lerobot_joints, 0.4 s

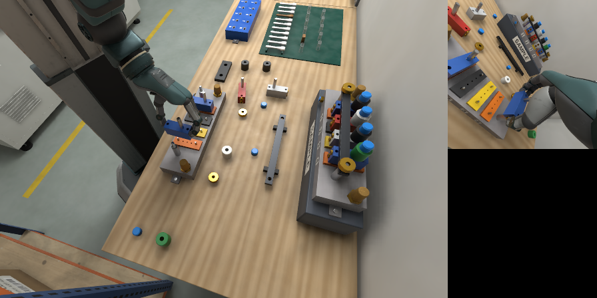R joints -4 69 139 -69 -26, 380 20 123, 13 -26 -96, 91 41 1, 62, tips 15 8 124, 21 86 126, 4 86 125. Torso joints 884. Base. Camera 679 -116 524, -37 34 -86, 73 68 -5
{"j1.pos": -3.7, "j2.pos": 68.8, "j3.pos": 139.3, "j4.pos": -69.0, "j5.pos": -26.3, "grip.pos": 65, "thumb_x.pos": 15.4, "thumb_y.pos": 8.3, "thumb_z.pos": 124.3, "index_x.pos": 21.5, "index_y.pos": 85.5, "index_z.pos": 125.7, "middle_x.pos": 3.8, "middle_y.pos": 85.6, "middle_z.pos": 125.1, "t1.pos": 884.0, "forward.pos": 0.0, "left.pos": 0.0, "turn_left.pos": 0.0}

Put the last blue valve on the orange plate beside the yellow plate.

{"j1.pos": -5.7, "j2.pos": 76.2, "j3.pos": 133.8, "j4.pos": -70.6, "j5.pos": -25.7, "grip.pos": 50, "thumb_x.pos": 15.5, "thumb_y.pos": 20.8, "thumb_z.pos": 123.3, "index_x.pos": 21.3, "index_y.pos": 77.6, "index_z.pos": 125.7, "middle_x.pos": 3.9, "middle_y.pos": 79.2, "middle_z.pos": 124.3, "t1.pos": 884.1, "forward.pos": 0.0, "left.pos": 0.0, "turn_left.pos": 0.0}
